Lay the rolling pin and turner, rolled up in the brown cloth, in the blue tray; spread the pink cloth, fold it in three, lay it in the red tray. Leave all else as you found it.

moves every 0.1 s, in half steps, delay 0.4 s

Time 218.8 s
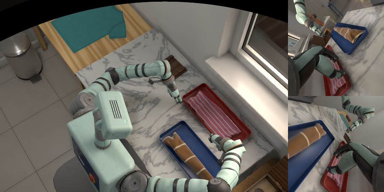C560 R570891408510599510442497582039t513513604i518565605m503565605e552811331 L524891474513599506443503582038t513486604i517435605m503435605e441877501

hold
R498496499
hold
hold
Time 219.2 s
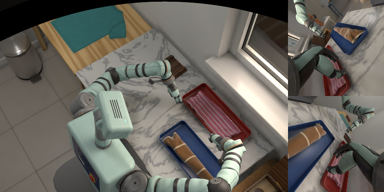C560 R570891409510599510442497582039t513513604i518565605m503565605e552811331 L524891474513599506443503582038t513486604i517435605m503435605e441877501

hold
hold
hold
hold
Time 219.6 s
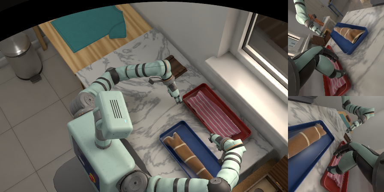C560 R570891409510599510442497582039t513513604i518565605m503565605e552811331 L524891474513599506443503582038t513486604i517435605m503435605e441877501

hold
hold
hold
hold
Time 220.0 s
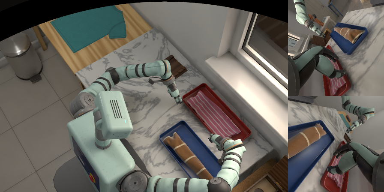C560 R570891409510599510442497582039t513513604i518565605m503565605e552811331 L524891474513599506443503582038t513486604i517435605m503435605e441877501

done
